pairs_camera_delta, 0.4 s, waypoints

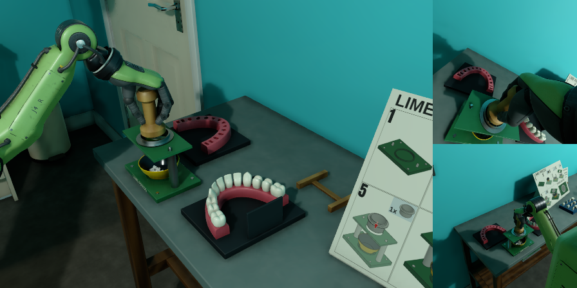R -139 -59 966, 12 85 52, 94 -26 22, 19, tips 14 29 124, 22 63 126, 3 62 125, -13 57 122. Base. Camera 589, -7 -86 -51

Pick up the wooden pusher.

position x=+1 y=+8 z=+5 rotation rx=-0.3 ry=+0.0 rz=-0.1 grip=-14 thumb thumb_x=+4 thumb_y=+26 thumb_z=-9 index index_x=-2 index_y=-18 index_z=-7 middle middle_x=+1 middle_y=-9 middle_z=-4 ring ring_x=+0 ring_y=+0 ring_z=+0 | base forward=+0 left=+0 turn_left=+0.0
